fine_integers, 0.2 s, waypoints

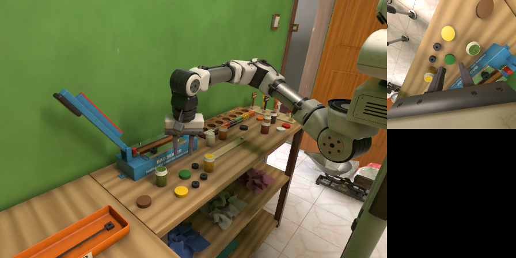R 606 283 118, 8 -7 -99, 66 75 0, 35. Base. Camera 149 743 495, 61 -67 -42, -73 -68 4
60552,28257,11764,10738,28442,-545,3460,0,0,0

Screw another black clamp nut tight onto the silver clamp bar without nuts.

56397,27548,9464,9141,28743,-603,3460,-27,-38,-4
